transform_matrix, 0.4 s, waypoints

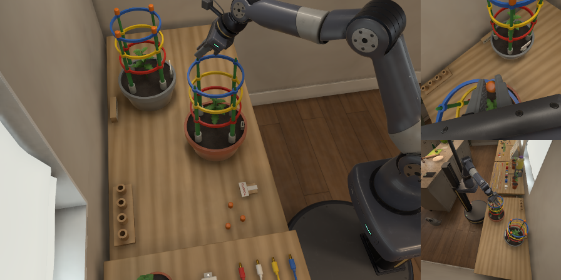R 551 -484 414, 55 -25 -80, -41 -91 0, 17. Base. Camera 667 379 1213, -9 -55 -83, -98 18 -1
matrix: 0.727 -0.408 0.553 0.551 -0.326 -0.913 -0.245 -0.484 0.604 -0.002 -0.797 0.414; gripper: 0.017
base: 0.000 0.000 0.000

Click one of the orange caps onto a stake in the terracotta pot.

matrix: 0.725 -0.409 0.555 0.561 -0.326 -0.913 -0.247 -0.488 0.607 -0.002 -0.794 0.398; gripper: 0.000
